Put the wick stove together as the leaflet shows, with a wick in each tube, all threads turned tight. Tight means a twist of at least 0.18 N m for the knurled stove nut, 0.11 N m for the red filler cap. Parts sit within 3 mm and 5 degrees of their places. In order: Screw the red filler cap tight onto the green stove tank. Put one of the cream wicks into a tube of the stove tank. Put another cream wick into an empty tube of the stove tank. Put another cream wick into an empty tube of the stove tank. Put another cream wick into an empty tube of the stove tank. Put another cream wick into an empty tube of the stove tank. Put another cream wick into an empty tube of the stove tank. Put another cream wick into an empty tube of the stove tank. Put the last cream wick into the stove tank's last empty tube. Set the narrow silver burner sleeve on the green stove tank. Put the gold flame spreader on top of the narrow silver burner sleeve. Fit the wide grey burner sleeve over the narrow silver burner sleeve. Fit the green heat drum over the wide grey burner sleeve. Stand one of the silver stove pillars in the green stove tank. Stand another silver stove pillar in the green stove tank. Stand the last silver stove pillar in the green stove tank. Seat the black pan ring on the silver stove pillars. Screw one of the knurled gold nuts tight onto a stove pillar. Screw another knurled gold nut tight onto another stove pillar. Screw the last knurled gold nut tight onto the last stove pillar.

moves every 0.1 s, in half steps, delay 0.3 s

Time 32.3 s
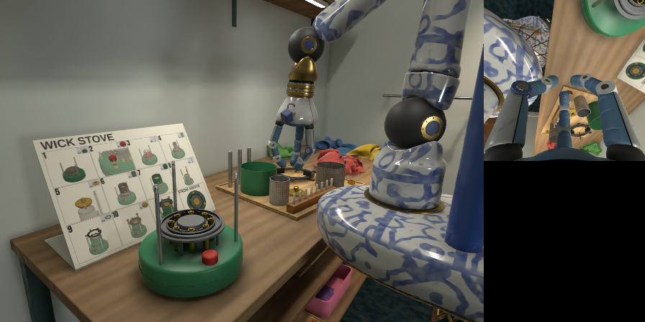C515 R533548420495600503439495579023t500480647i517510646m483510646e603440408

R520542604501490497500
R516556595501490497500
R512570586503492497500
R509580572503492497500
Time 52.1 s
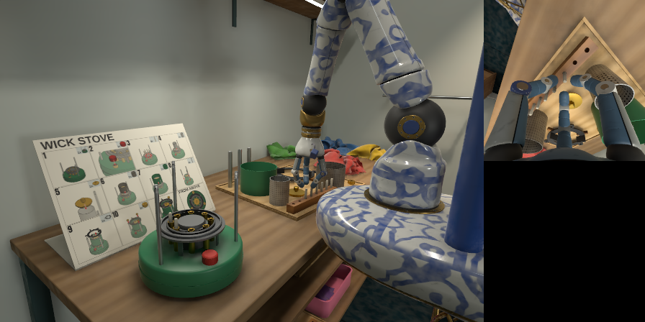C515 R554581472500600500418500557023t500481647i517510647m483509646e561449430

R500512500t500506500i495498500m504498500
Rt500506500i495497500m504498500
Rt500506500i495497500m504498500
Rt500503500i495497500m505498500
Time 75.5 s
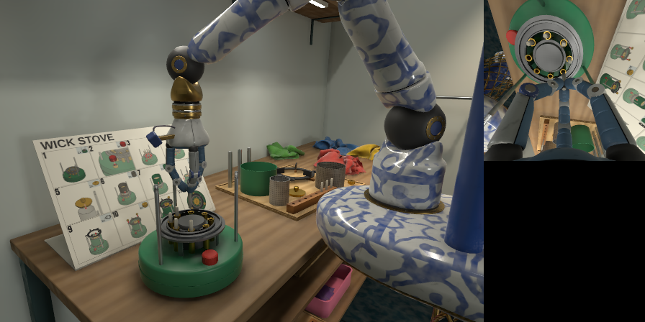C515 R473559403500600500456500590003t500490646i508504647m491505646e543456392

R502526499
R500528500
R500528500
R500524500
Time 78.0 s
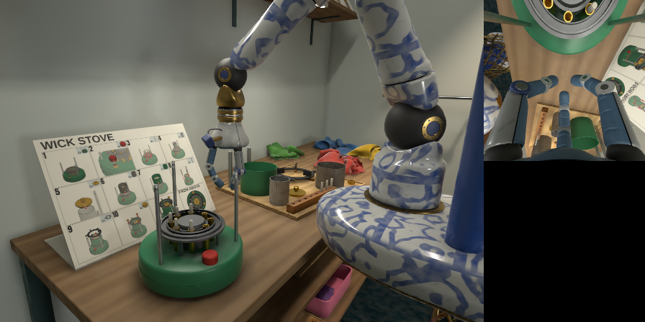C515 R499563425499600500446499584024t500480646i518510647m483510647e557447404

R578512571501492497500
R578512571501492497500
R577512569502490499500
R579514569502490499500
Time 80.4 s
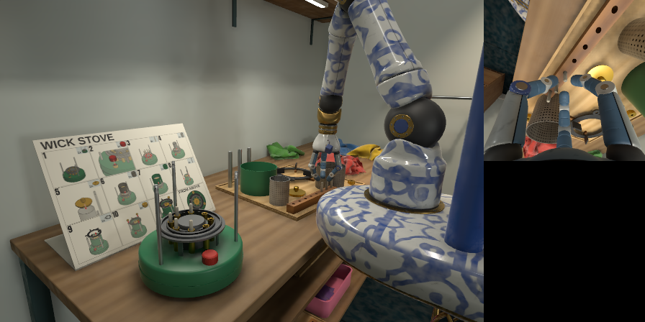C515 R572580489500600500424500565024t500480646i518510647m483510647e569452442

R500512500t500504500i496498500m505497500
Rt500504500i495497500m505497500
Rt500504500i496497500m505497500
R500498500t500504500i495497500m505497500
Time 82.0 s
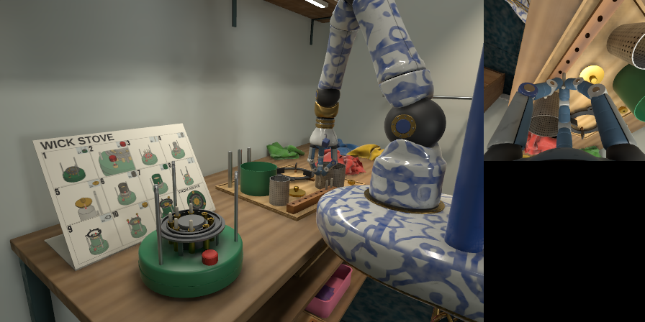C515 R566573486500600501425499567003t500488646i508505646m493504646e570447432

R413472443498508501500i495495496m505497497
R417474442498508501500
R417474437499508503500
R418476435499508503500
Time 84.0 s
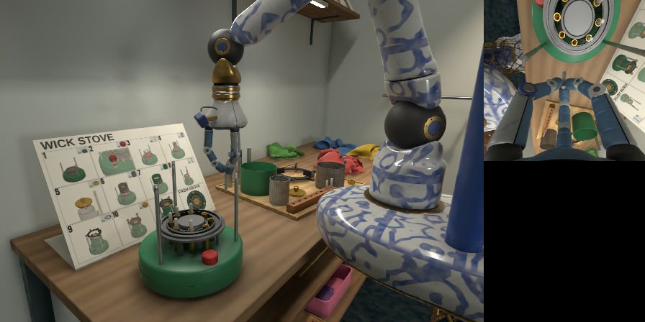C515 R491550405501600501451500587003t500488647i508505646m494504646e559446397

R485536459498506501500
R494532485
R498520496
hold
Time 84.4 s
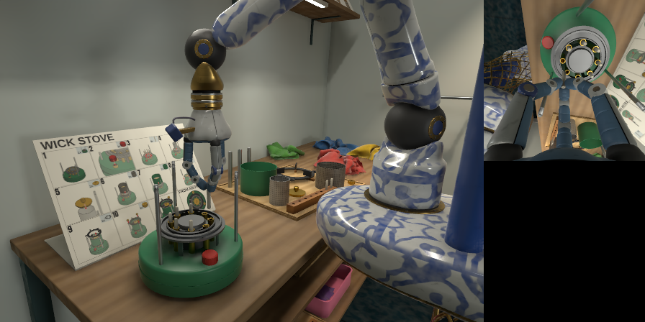C515 R484555388501600501455500589003t500488647i508504646m494504646e552450390

R500500500499500503500
hold
hold
hold
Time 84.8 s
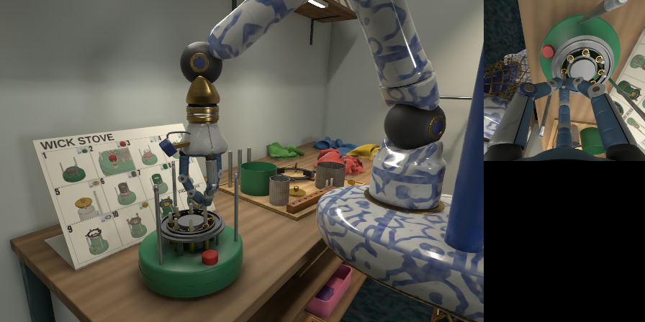C515 R483559387501600500456500590003t500488647i508504646m494504646e551451390

R502508504
R502516504
R501520502
R501522502
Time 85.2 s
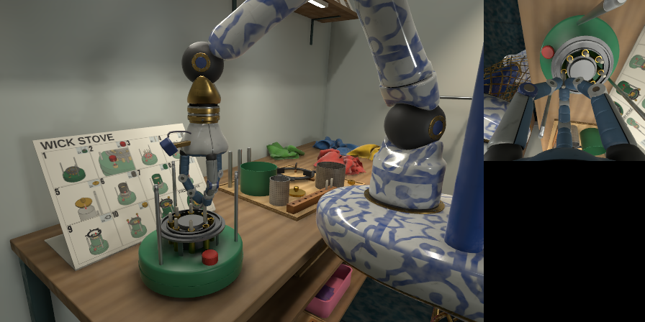C515 R483559387500600500456500590003t500488647i508504646m494504646e551451390

R501524502
R501528502
R501528502
R500524500
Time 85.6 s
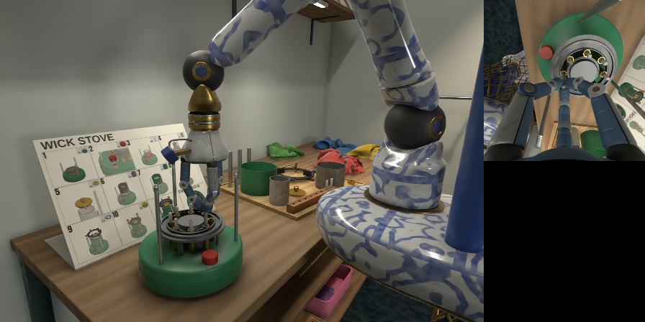C515 R484564387500600500456500590003t500488647i508504646m494504646e548452389

R500514500
R500504500
hold
hold
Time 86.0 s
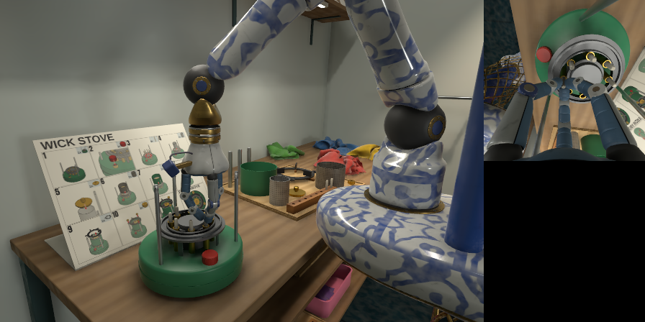C515 R484569388500600500456500590003t500488647i508504646m494504646e546454389

hold
Rt500505497i497496498m501498499
R500498500t500502499i499499499m500499500
R500496500t500499500i501500500m499500500
R500492500t500499500i501501500m499501500
R500482500t500498500i502501500m498501500
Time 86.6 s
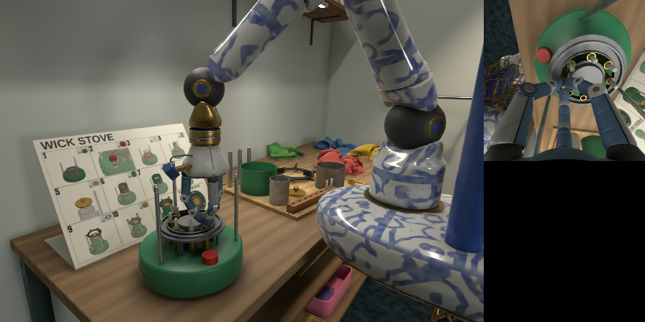C515 R484569388500600500456500590003t500488647i508504646m494504646e546454389

R501470502t500498500i502501500m497501500
R503446507500498500500t500495500i506503500m493504500
R506422515500494500500t500494500i507504500m491505500
R514414533501492497500
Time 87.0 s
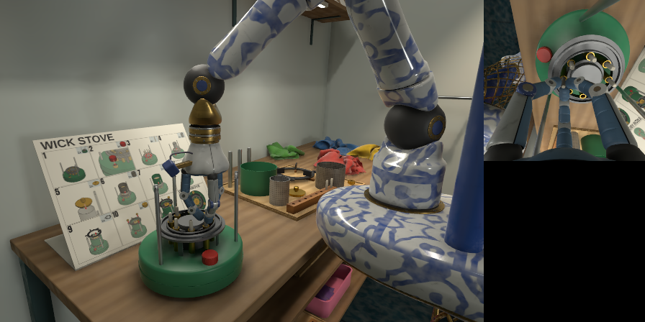C515 R484566387500600500456500590007t500486647i510506647m492504646e548453389

R523420553501492497500
R532444576500492500500
R539468592500492500500
R543490597501492497500t500501500
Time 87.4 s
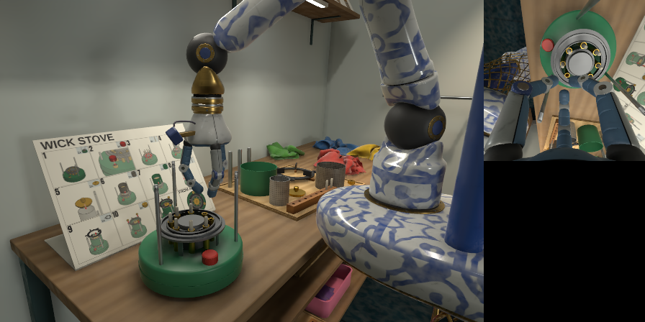C515 R486550393500600500452500588022t500480647i516509646m484509646e558446395

R543506597501492497500
R545518596502492499500
R549524595502492499500
R552526591502494499500
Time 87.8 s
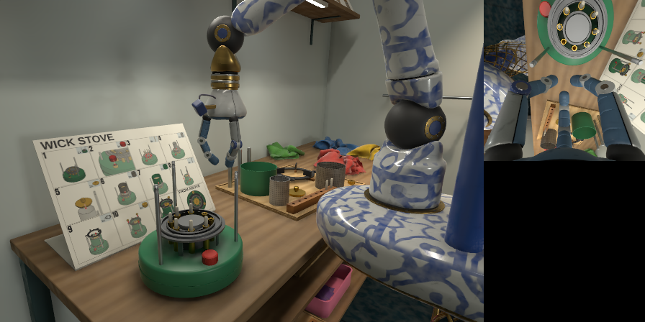C515 R495545412500600500447500585024t500480647i517510647m483510646e566443402

R553526590502494499500
R557526589502492499500
R560528585502492499500
R563528582502492499500
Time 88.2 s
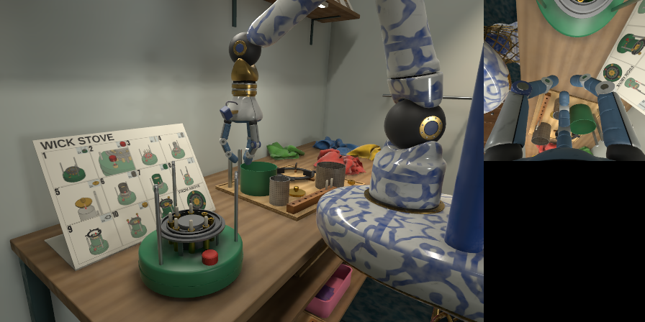C515 R506550432500600500442500582023t500480647i517510647m483510646e569442407

R567528580502492499500
R570526579502492499500
R573526575502492499500e493504520
R576528572502492499500
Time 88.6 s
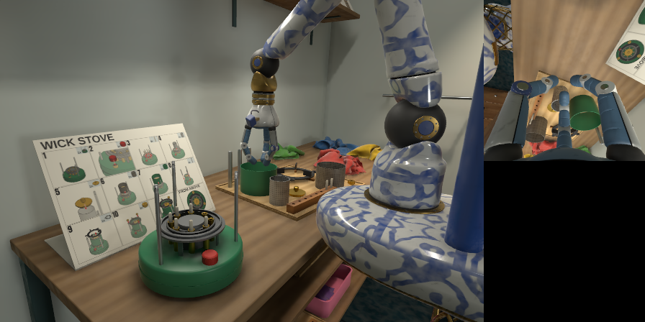C515 R519556450500600499437501578023t500480647i517510647m483510646e569443412

R577528569502492499500
R580528566502492499500
R581530563502492499500
R584530560502492499500
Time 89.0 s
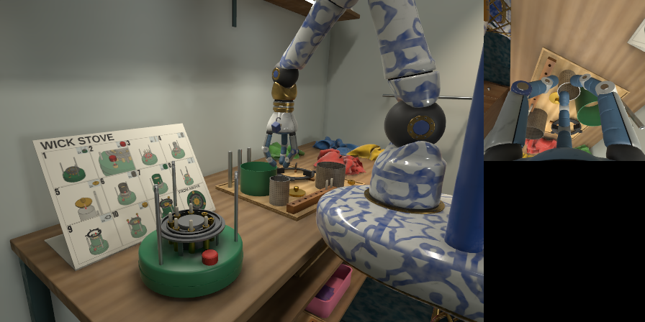C515 R536562466500600499433500574023t500480647i517510647m483510646e568444418

R586530559502492499500
R585530557502494499500
R586532555502494499500
R580534551501492497500
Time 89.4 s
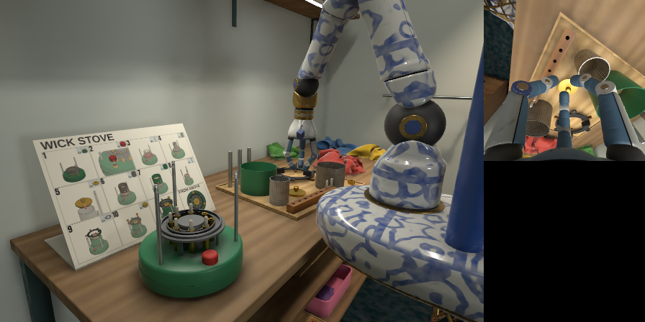C515 R554569480500600499428500569023t500480647i517510647m483510646e567446428

R571534544501492497500
R550528531
R531522517502498499500
R515512509
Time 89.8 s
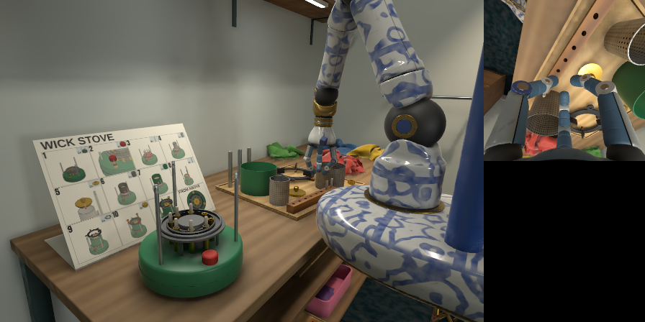C515 R572576491500600499424501565023t500480647i517510647m483510646e569451441

hold
R499500498
hold
hold
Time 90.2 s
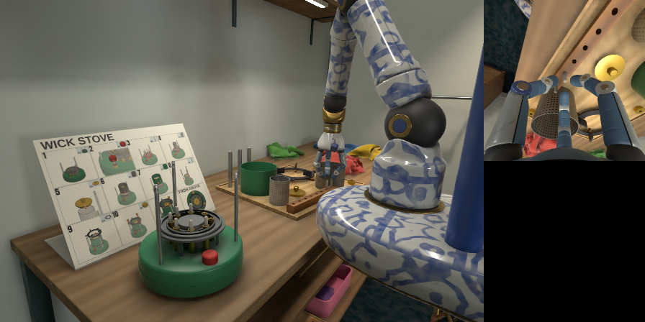C515 R578580495500600500423500564023t500480647i517510647m483510646e570453445

hold
R500512500t500506500i496498500m504498500
R498524501
R498526501501500502500t500506500i496498500m504498500
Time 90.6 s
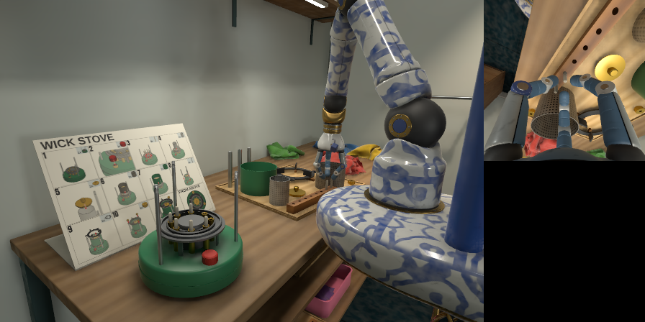C515 R578580494501600500423500564023t500480647i517510647m483510646e570453445

R499520498t500506500i495497500m504498500
R499512498t500506500m504498500
Rt500506500i495497500m504498500
Rt500506500i495497500m504498500
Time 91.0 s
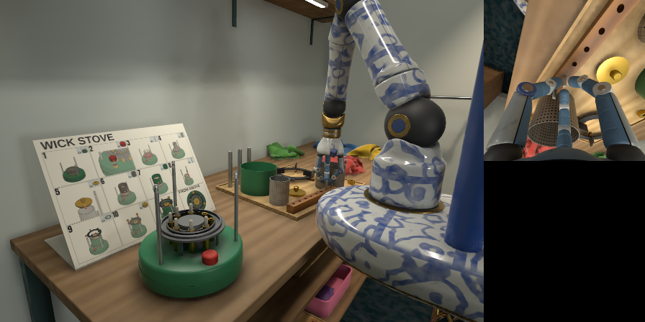C515 R577585494500600500423500564012t500488647i513507647m487507646e570455449

Rt500503500i495497500m504497500
Rt500503498i496498498m504498498
R500498500t500506496i492496495m508495495
R500486500
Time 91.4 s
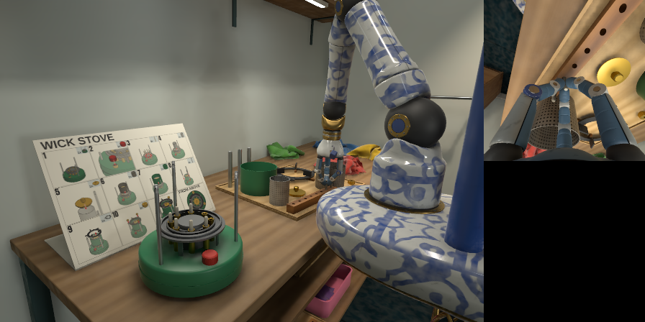C515 R577585494500600500423500564004t500493648i509505648m490506648e570455449

R500474500i493496495m507496496
R500464500
R497460499
R485460485
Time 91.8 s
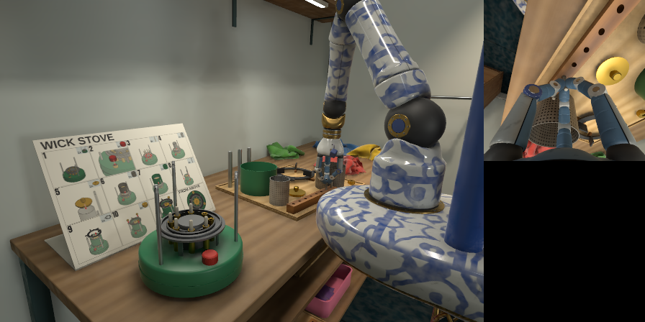C515 R577583494500600500423500564003t500493647i509505647m490505647e570454447

R469462468500498500500
R448464450
R434468437
R428474428497498499500
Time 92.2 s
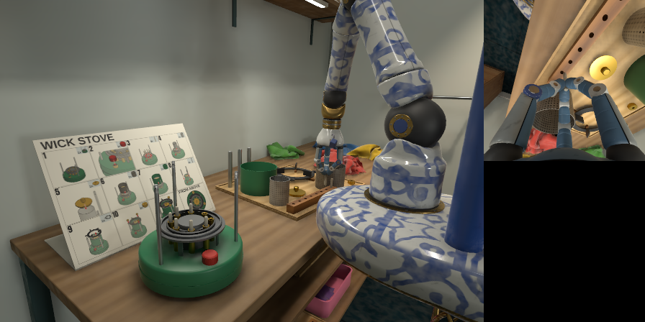C515 R574574491500600501423499564003t500493647i509505646m491505647e571449438

R425476425
R422478424498498501500
R422480424
R423482426498498501500
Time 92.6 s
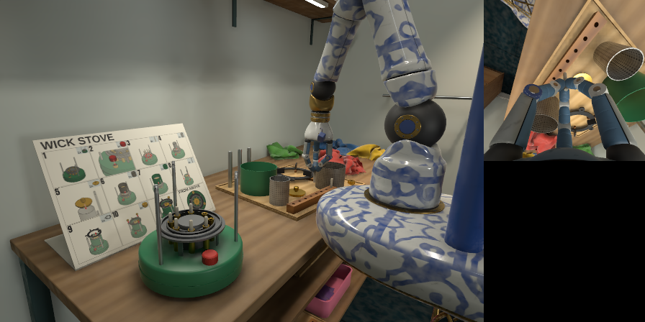C515 R558568476500600501422500563003t500493647i509505646m491506647e572444424

R422484424
R422484424498498501500
R422484422
R422484424
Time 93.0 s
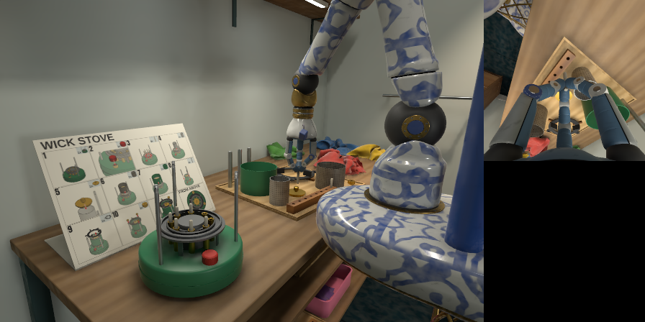C515 R542564460501600501421500562003t500493647i509505646m491506647e575442415

R422486424496498502500
R422486424
R422486422
R422488422499498503500e468508476
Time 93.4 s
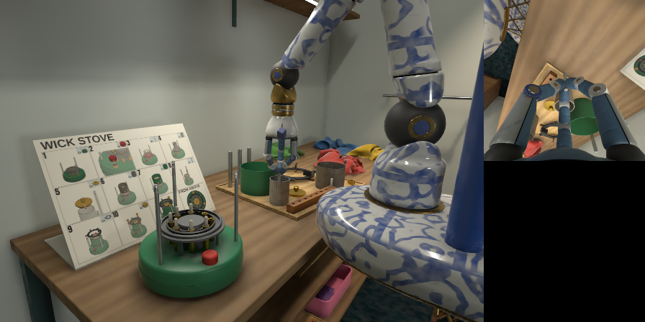C515 R525561444501600501421500561003t500493647i509505646m491506647e573441411

R422488424
R422488424498498501500
R422490424
R422492424498498501500
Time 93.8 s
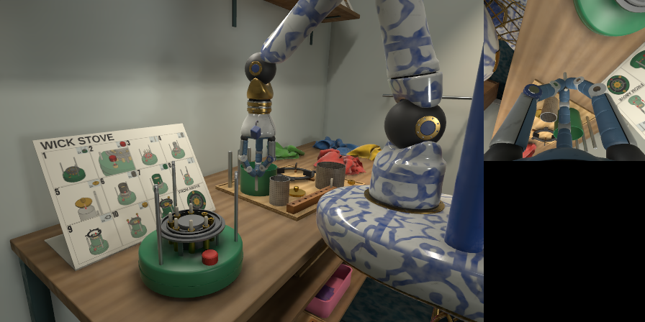C515 R508558428500600501420499560003t500493647i509505646m491506647e567443406

R424494423
R429498430499498503500
R439504439
R459510459i493497496m507496495
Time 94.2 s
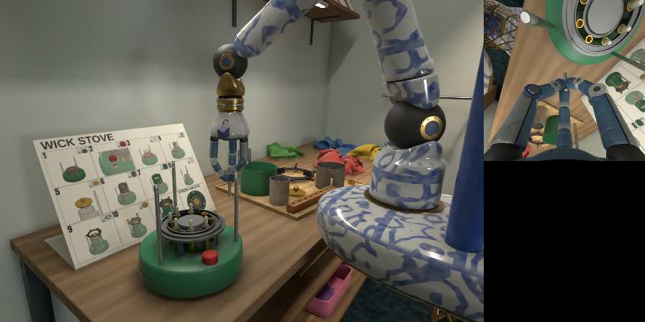C515 R491556411501600501420500559003t500493647i509505646m491506647e557447401

R477514477498498501500
R490510491
hold
hold
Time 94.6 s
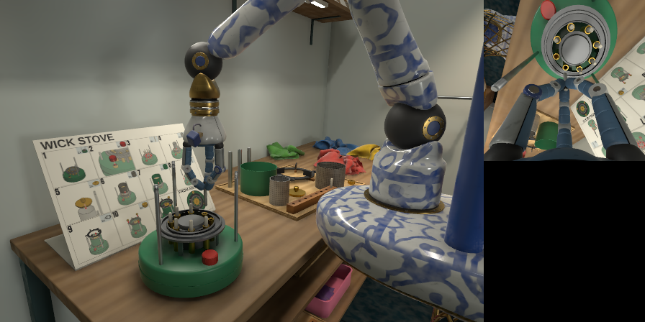C515 R481558402501600501419500558003t500493647i509505646m491506646e549451398

R501500502
hold
hold
hold
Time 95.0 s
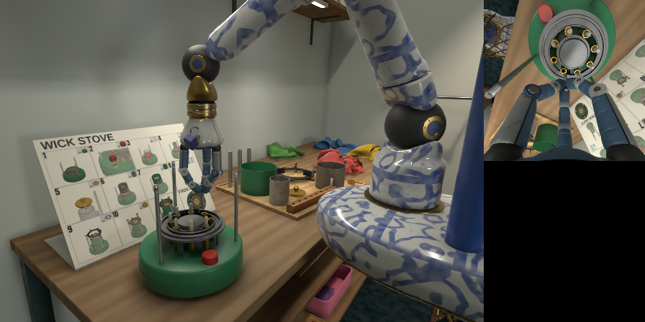C515 R481558401500600501419500558003t500493647i509505646m491506646e549451398

R503506497
R506514493
R505516496
R502516499
R503518501
R502520499
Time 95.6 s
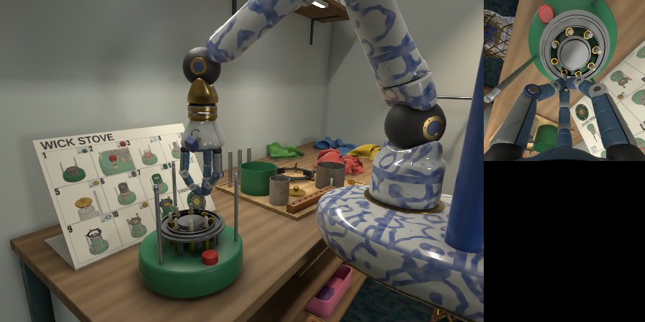C515 R482560401500600501419500558003t500493647i509505646m491506646e548451397

R500522500
R500526500
R500524500
R500520500
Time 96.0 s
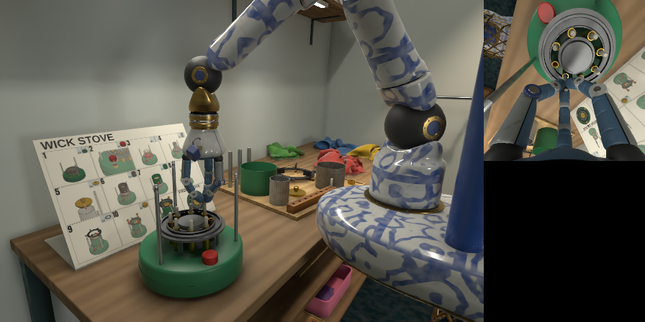C515 R482565401500600501419500558003t500493647i509505646m491506646e546453397

R501512502
hold
R502500499
hold
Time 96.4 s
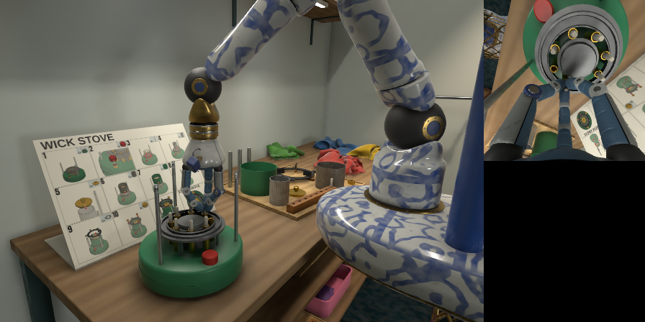C515 R482570401500600501419500558003t500493647i509505646m491506646e544454397

hold
hold
R500498500t500502499i496499499m503498499
R500496500t500499500i499500500m501500500
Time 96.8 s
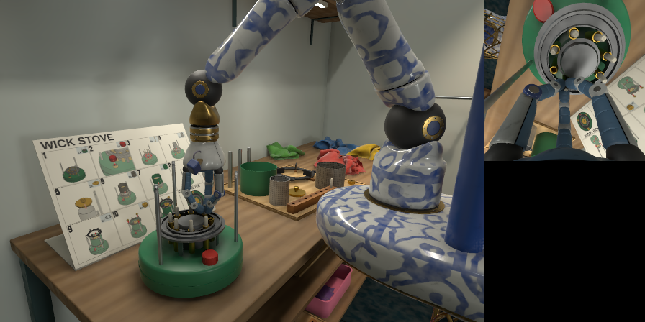C515 R482570401500600501419500558003t500493647i509505646m491506646e544454397

R500496500i501500500m499500500
R500494500t500498500i501501500m499501500
R500484500i502501499m498501499
R502474504t500497500i503502500m498502500
R515472515500496500500t500490500i507504500m492504500
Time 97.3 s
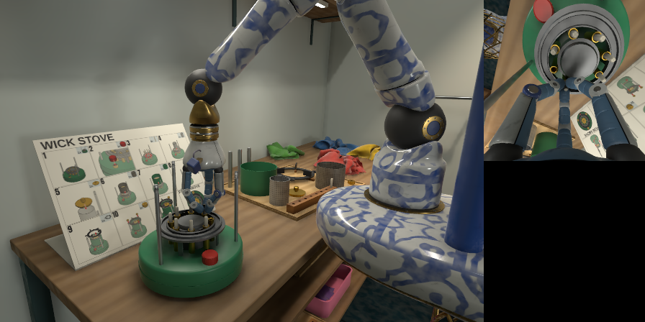C515 R482569401500600501419500558006t500492647i510506647m489506646e544454397

R530474529500492500500t500490499
R546482548500488500500t500492500m495502500
R561492563500484500500i502501500m499500500
R572498572500482500500
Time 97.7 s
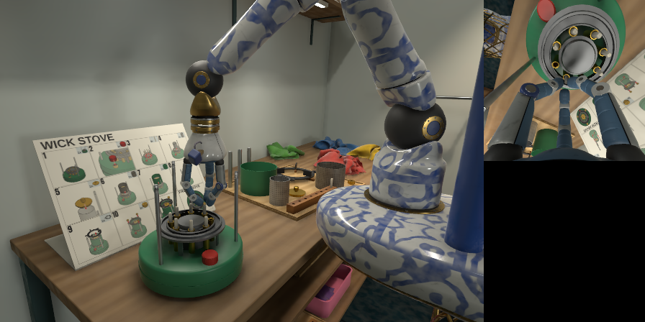C515 R484564403500600500418500557016t500486647i514508647m485509646e549451399

R572502574500482500500
R573504575502480499500
R573506575501480497500
R575508575501482497500
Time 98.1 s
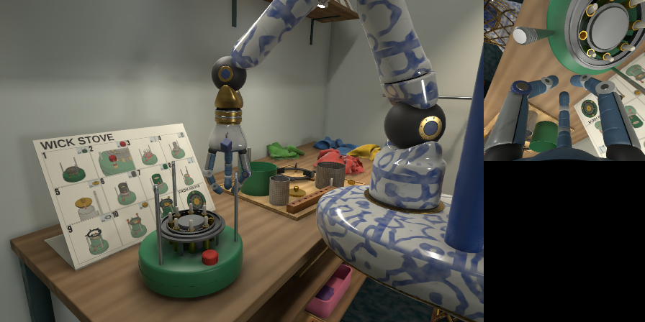C515 R498563416499600500411499546024t500480647i517510647m482510646e560445405

R575508575502482499500
R573508575502482499500
R573510575501480497500
R573512575501480497500
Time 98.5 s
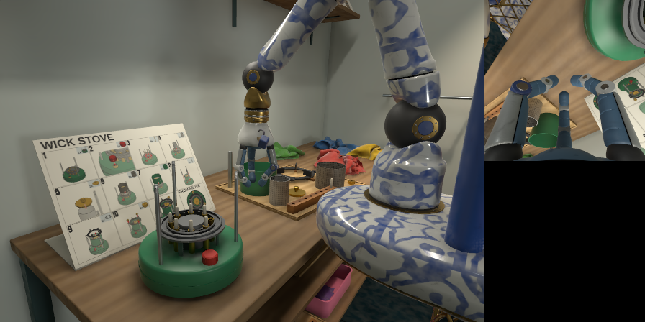C515 R514564432499600500406499533024t500480647i517510647m483510646e568443410

R573512575502482499500
R575512575502482499500
R576512577501482497500
R574514577503482497500
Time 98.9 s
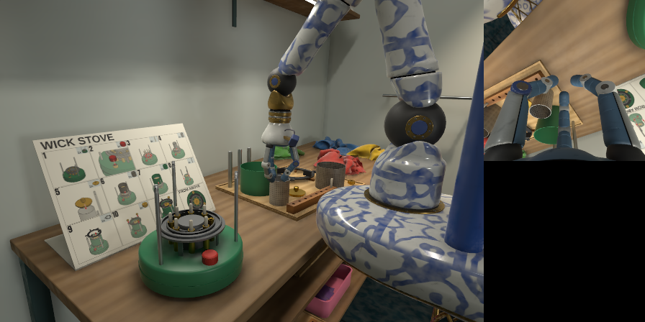C515 R530566448499600499402499518024t500480647i517510647m483510646e572442415

R574514577504482498500e494508531
R573514575502480499500
R575514575502480499500
R574514577502482499500
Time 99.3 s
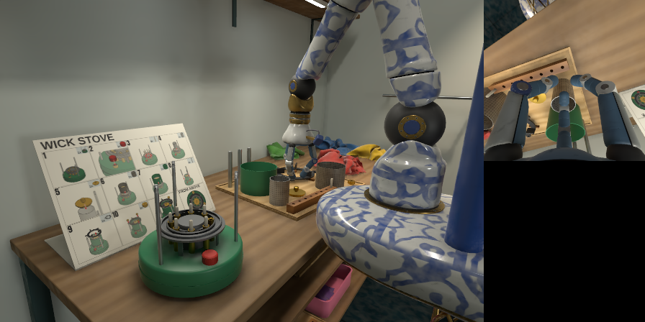C515 R547569464499600499400499505024t500480647i517510647m483510646e573443421

R576516577501482497500
R575518575501482497500
R572520574502482499500
R566522568502482499500
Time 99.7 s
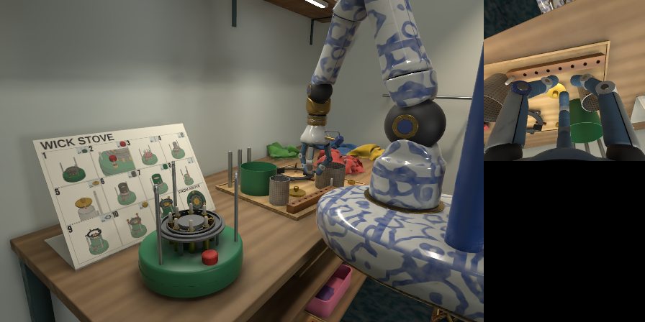C515 R563572480499600499401499490024t500480647i517510647m483510646e573446433

R558522560504484498500
R542520543504490498500
R526518526502494499500
R512512512
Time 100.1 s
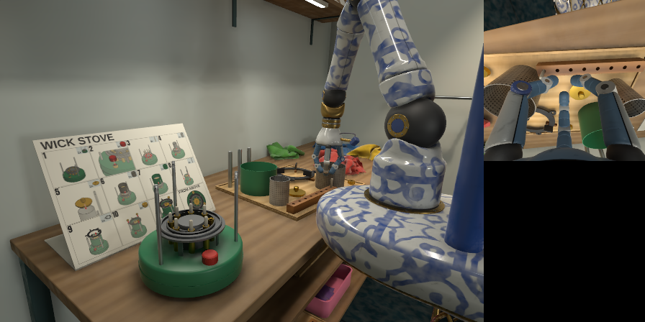C515 R578577495499600499403499476024t500480647i517510647m483510646e577452445

hold
hold
hold
hold
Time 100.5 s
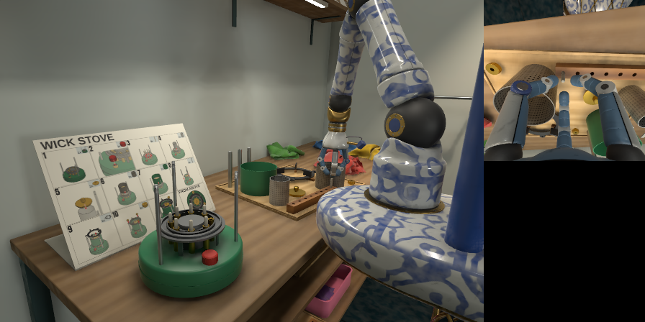C515 R583580500500600499404499472024t500480647i517510647m483510646e578454449

R500512500500498500500t500506500i496498500m504498501
R500524500
R501526502t500506500i496497500m504498500
R500520500502500499500t500506500i495497500m505497500
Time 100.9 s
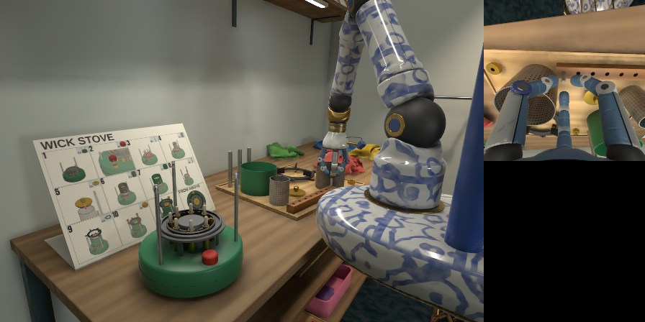C515 R583580500500600500404500472024t500480647i517510647m483510646e578454450

R498510501t500506500i495497500m505497500
Rt500506500i495497500m505497500
R500500500t500506500i495497500m505497500
Rt500501499i499499499m502499499
